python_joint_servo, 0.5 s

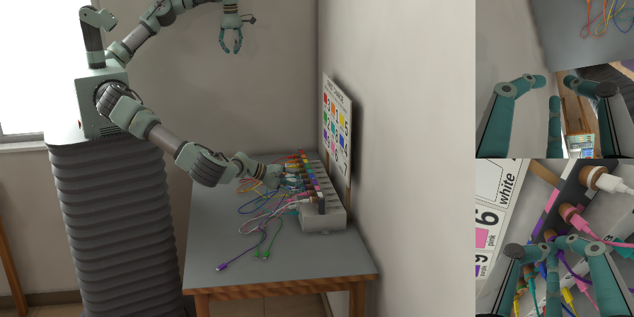R joints 49 49 -82 98 13 -78 -58, 627 -352 111, 85 -30 -44, -41 15 -90, 2, tips 0 -4 140, 11 3 144, -11 3 144. L joints 129 11 -132 44 -84 122 -110, 601 176 527, 0 0 -100, 0 -100 0, 30, tips 0 23 147, 20 -11 147, -20 -11 147. Torso joints 443. Camera -119 -1737 902, 32 86 -39, 93 -37 -7
right.servo_j([0.861, 0.849, -1.431, 1.717, 0.218, -1.369, -1.012])
right.gripper.move(0.002)
right.move_thumb(0.000, -0.004, 0.140)
right.move_index(0.011, 0.003, 0.144)
right.move_middle(-0.011, 0.003, 0.144)
left.servo_j([2.255, 0.185, -2.298, 0.762, -1.466, 2.136, -1.920])
left.gripper.move(0.030)
left.move_thumb(0.000, 0.023, 0.147)
left.move_index(0.020, -0.011, 0.147)
left.move_middle(-0.020, -0.011, 0.147)
torso.move(0.443)

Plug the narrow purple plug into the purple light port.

right.servo_j([0.861, 0.850, -1.431, 1.719, 0.218, -1.371, -1.012])
right.gripper.move(0.033)
right.move_thumb(0.000, -0.024, 0.147)
right.move_index(0.021, 0.013, 0.147)
right.move_middle(-0.022, 0.013, 0.147)
left.servo_j([2.252, 0.182, -2.299, 0.755, -1.466, 2.138, -1.924])
left.gripper.move(0.031)
left.move_index(0.020, -0.012, 0.147)
left.move_middle(-0.020, -0.012, 0.147)
